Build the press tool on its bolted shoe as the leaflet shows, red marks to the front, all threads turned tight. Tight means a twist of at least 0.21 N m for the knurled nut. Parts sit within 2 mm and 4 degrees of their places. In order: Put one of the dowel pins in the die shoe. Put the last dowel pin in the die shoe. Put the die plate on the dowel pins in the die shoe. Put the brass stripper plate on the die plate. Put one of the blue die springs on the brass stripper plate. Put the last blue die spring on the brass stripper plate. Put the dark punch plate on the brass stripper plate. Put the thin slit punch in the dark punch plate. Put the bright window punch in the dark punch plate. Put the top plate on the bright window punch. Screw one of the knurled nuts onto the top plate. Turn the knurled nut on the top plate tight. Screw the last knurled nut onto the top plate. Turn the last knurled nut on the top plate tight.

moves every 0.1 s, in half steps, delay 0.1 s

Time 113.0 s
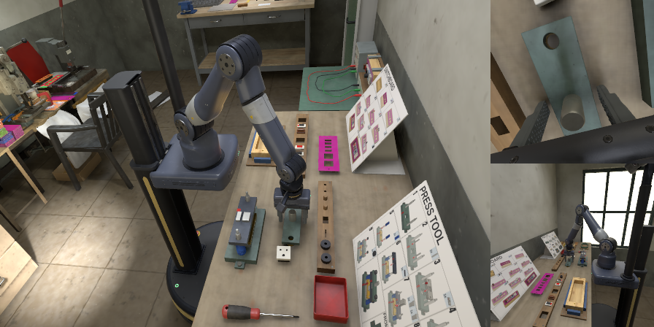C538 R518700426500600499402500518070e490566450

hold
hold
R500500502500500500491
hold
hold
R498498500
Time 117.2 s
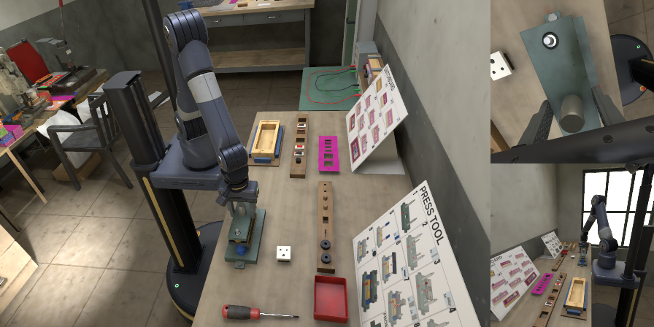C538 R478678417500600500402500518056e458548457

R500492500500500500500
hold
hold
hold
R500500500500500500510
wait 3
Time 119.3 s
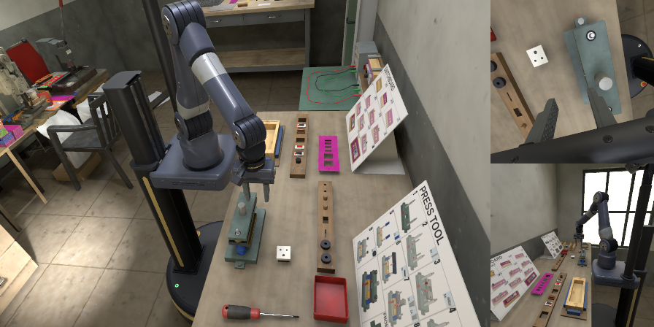C538 R496657411500600499402500518043e461546462

R584556471
R588560470
R588560470
R590562470
R588560470
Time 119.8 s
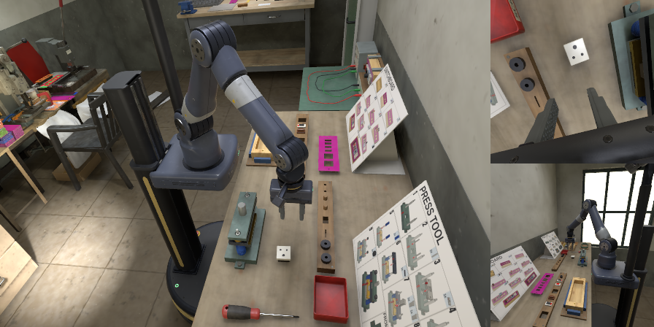C538 R520673402500600500402500518043e480561448

R584558473
R570548476
R551536482
R525516492
hold
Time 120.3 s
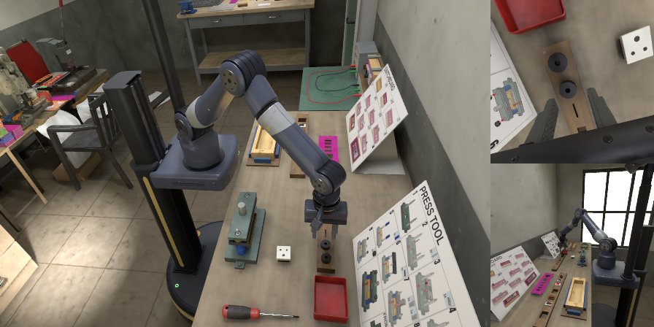C538 R539686396500600500402500518043e492575441

R498498500
hold
hold
hold
hold
R498496502
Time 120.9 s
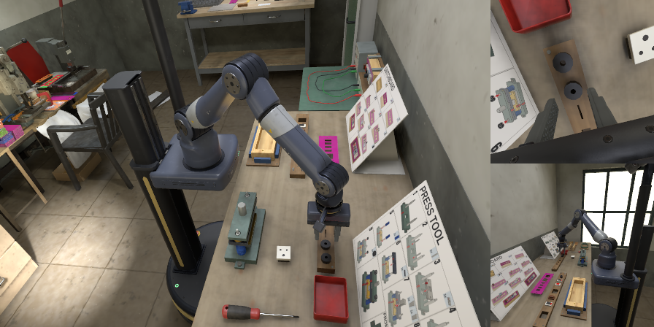C538 R539686396500600499402500518043e492574441

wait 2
R498500500
hold
R498506500
R496520500
R496532500
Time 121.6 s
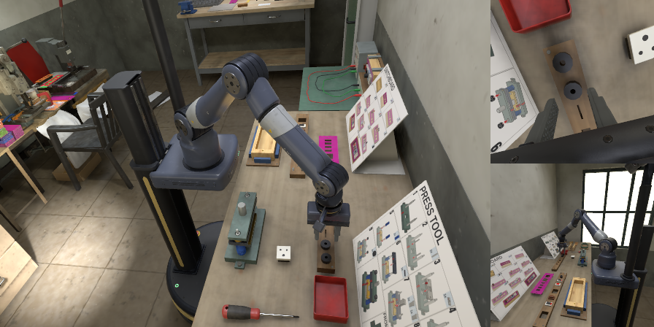C538 R539687396500600499402500518043e492575441

R498534500
R498528502
R498522502
R498512500
hold
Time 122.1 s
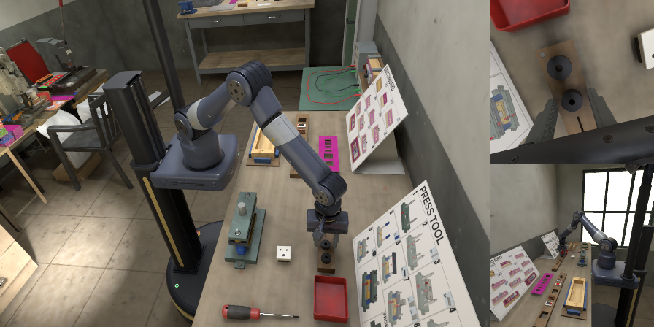C538 R539695396500600499402500518043e494579439

hold
R498498502500500500491
hold
hold
R500498500
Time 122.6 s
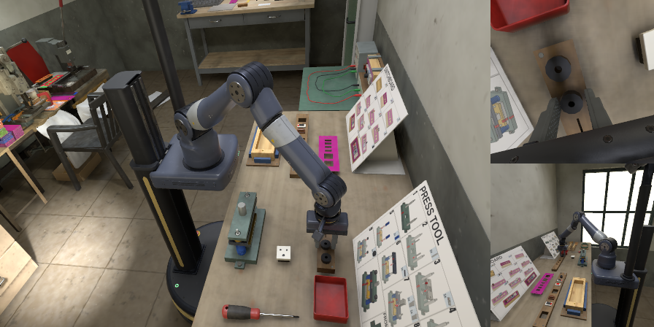C538 R539695396500600499402500518034e495579439

R500498500500500500466
hold
hold
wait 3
R494476504
R487452509
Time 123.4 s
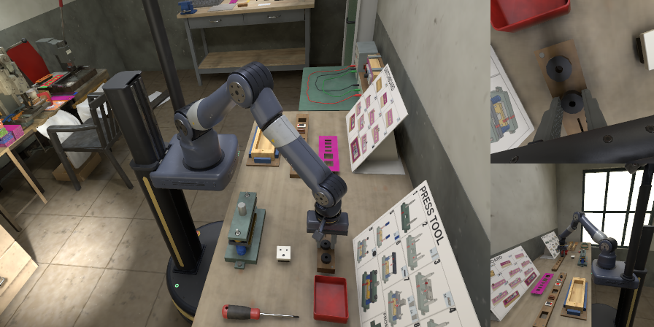C538 R539695396500600500402500518029e494578439

R466436523500494500500
R445436537500486500500
R432442546500480500500
R424450553500476500500
R422456553500474502500
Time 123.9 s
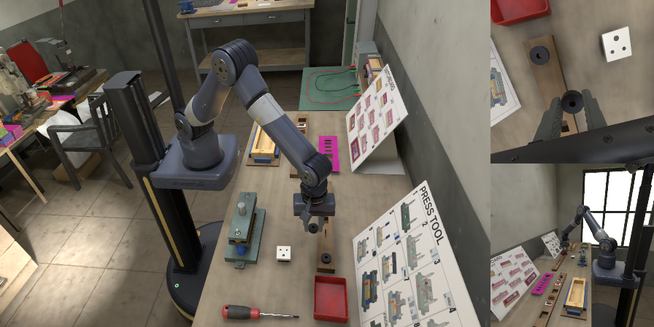C538 R526679404500600499400500507029e482561449

R422460553500474502500
R422462555500474500500
R422462555502474500500
R420462555502474502500
R422464553500474502500
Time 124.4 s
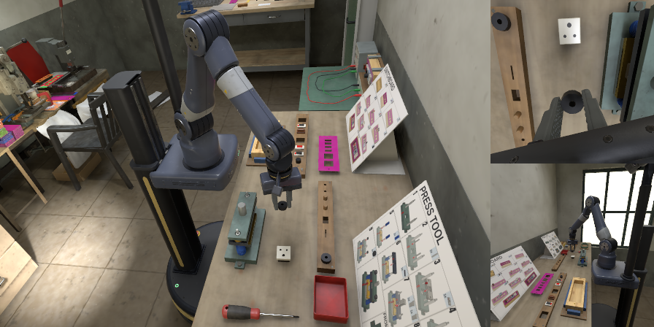C538 R505669419501600499402500482029e465547463

R422466553500472500500
R422472553500474500500
R432486548500484502500
R443502541500492502500
R464522525
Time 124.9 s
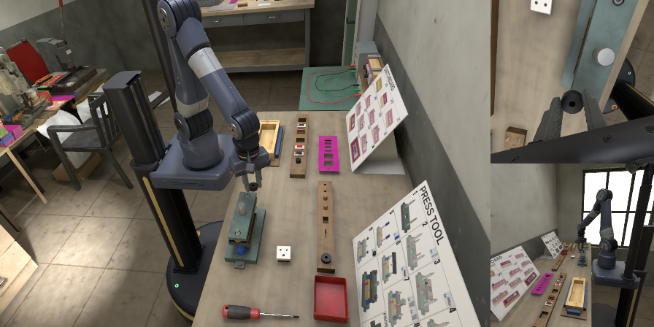C538 R485663434500600499407500462029e450541478

R481532512
R494522503
hold
R500500500
hold
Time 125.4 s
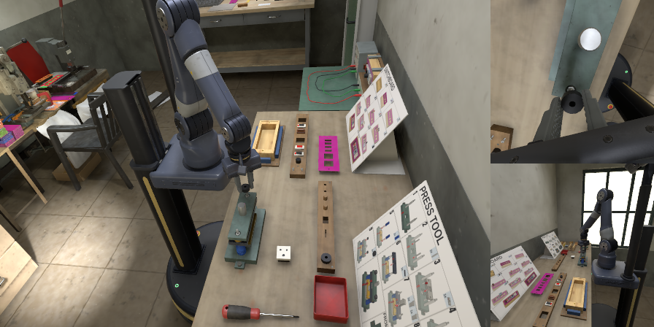C538 R481668436500600499408500461029e451541476

hold
hold
hold
R502500498
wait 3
R500502500
R502506500
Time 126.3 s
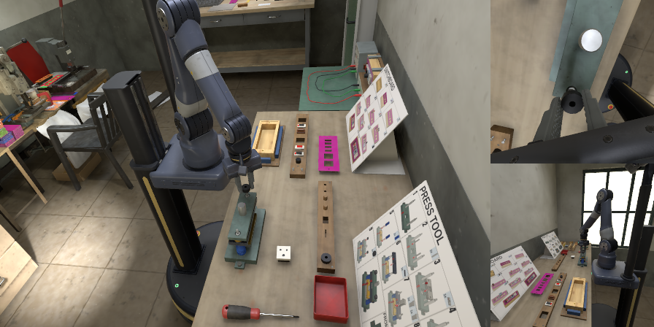C538 R482668436500600499408500461029e452541476

R502508500
R500508498
R500508500
R500508500
R498508500
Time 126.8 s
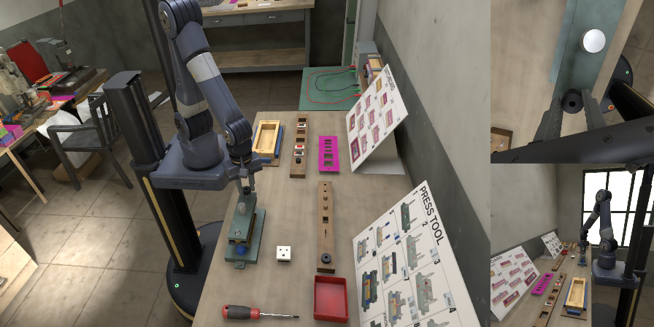C538 R482670436500600499408500461029e454542473

R498510500
R500510500
R500508500
R500506500
R500500500
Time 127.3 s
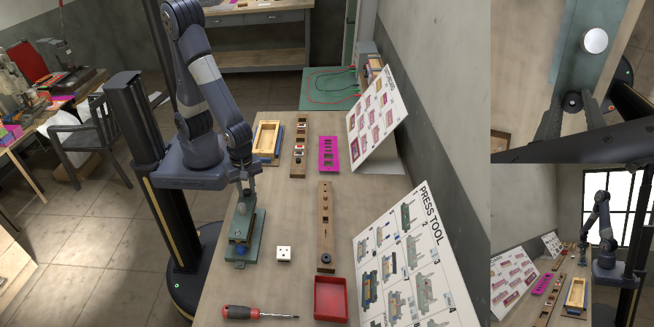C538 R482672436500600499408500461029e455543472

hold
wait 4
R498500500500546500500
R498500500500592500500
R500500500500606500500
R500500500500610500500
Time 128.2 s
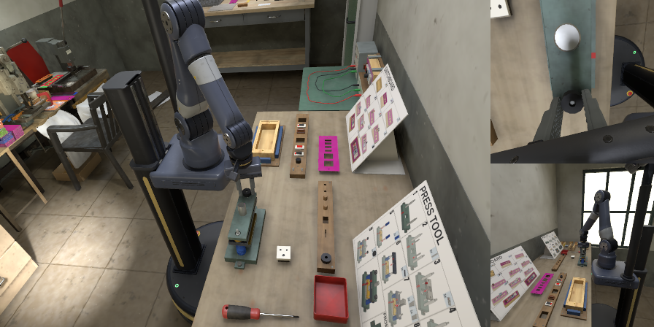C538 R482673436500600499401500515029e455543472

R500500500500610500500
R500500500500610500500
R500500500500608498500
R500500500500610498500
R500500500500610500500
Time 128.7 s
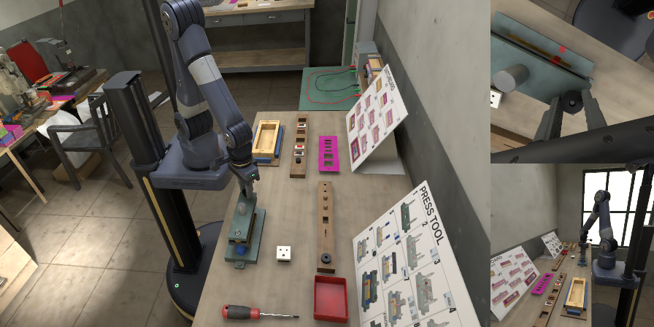C538 R482673436500600499462501593029e455543472

R500500500500610500500
R500500500500610500500
R500500500500608500500
R500500500500610500500
R500500498500610500500
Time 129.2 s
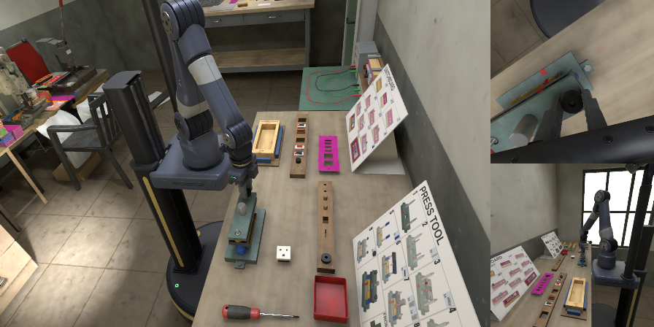C538 R482673436500600499560501580029e455543471

R500500498500610500500
R500500498498610500500
R500500498498612500500
R500500498500610500500
R500500498500610500500
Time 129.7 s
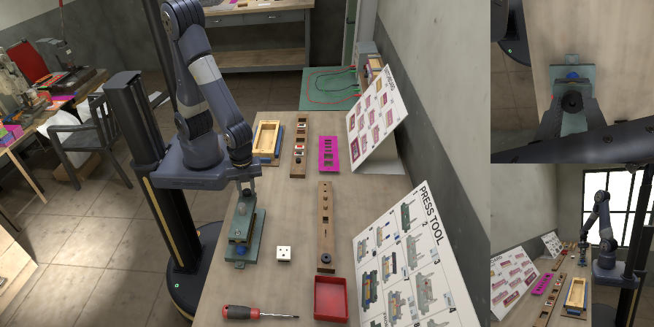C538 R482673436500600500599500488029e455543471

R500500498498608500500
R500500498498610500500
R500500498500610500500
R498500498500610500500
R498500498500610500500
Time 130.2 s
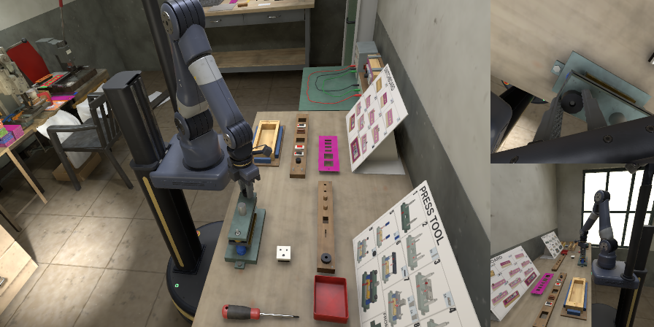C538 R482673436500600500540500409029e455543471

R498500498500610500500
R498500498500608500500
R498500500500610500500
R498500500500602500510
R498500500500564500508
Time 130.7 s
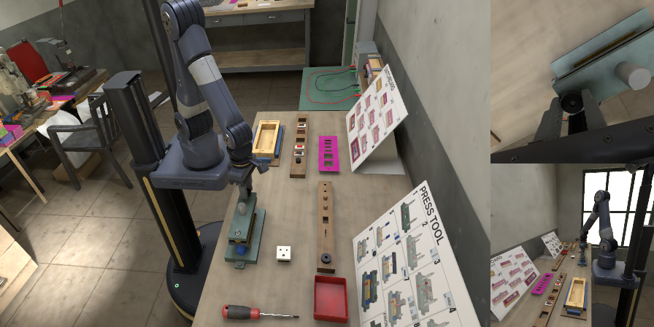C538 R482673436500600500444500417033e455543471

R500500500500522500500
hold
R500500500500492500500
R498500500500454500500
R498500500500412500500
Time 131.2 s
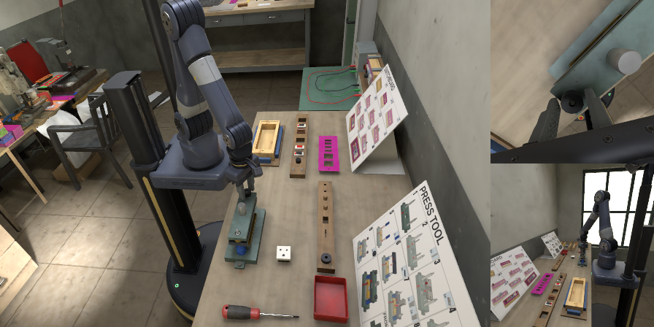C538 R482673436500600500447500415037e455543471

R500498500500392500500
R500498500500390500500
R500500500500390500500
R500500500500390500500
R500500500500390500500
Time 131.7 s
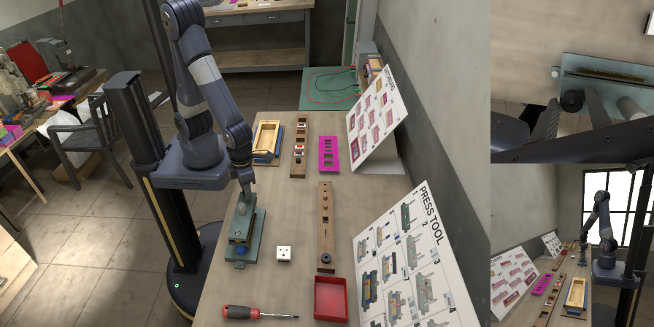C538 R482673436500600499547500412037e455543471

R500500500500390500500
R500500500500390500500
R500500500500388500500
R500500500500390500500
R498500500500392500500
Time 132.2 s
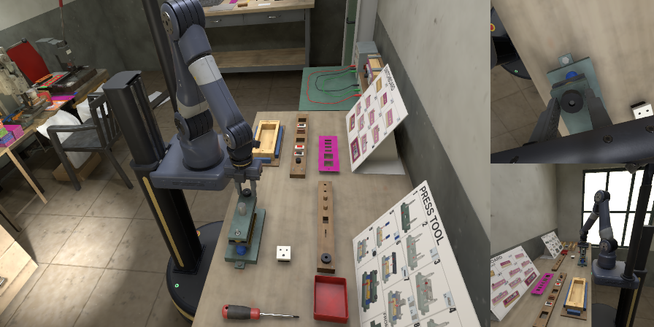C538 R482673436500600499600500496037e455543471

R498500500500390500500
R500498500500388500500
R500498500500390500500
R500500500500392500500
R500500500500392500500
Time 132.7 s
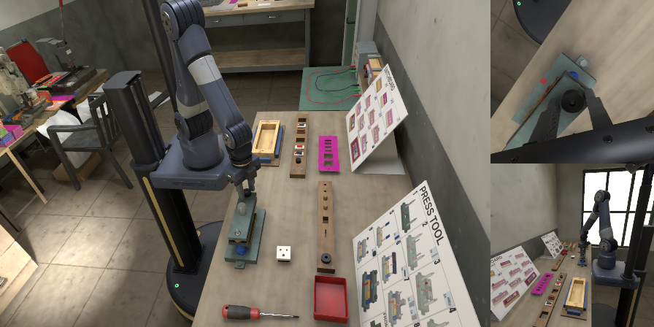C538 R482673436500600499554500584037e455543471

R500500500500388500500
R500500500500388500500
R500500500500390500500
R500500500498390500500
R498500500498390500500
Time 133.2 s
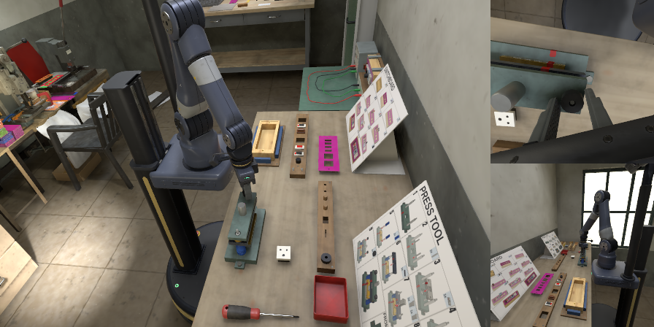C538 R482673436500600499454501589037e455543471

R498498500500392502500
R500498500500388502500
R500500500500390500500
R500500500500390500500
R500500500500390500500
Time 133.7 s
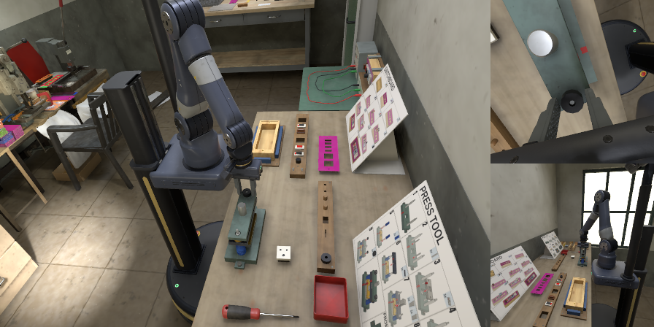C538 R482673436500600499400500505037e455543471

R500500500500398500500
R498500500500436500500
R500500500500476500500
hold
hold
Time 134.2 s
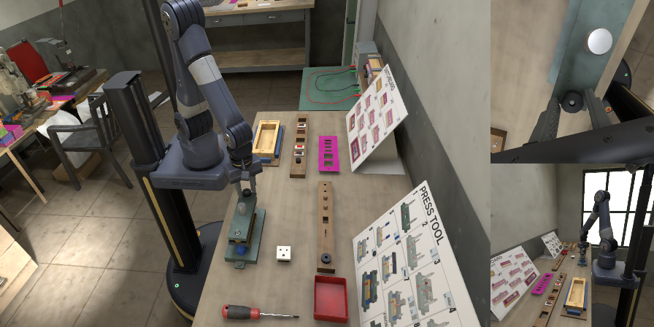C538 R482673436500600499410499457037e455543471

R498500500500500500463
hold
R500498498
hold
R500498498500508500500
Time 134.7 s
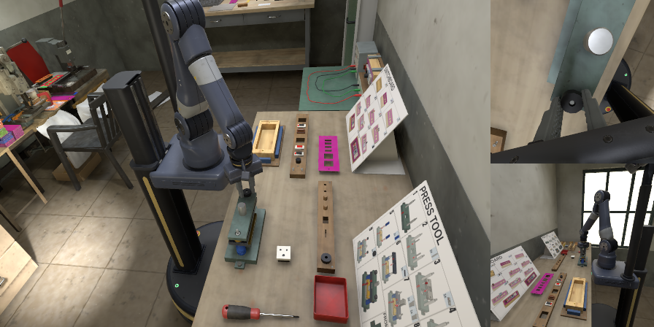C538 R482673436500600499410499457029e455543471

R500498498500548500500
R500498498500588498500
R500498498500608498500
R500498498500614500500
R500498498498612500500
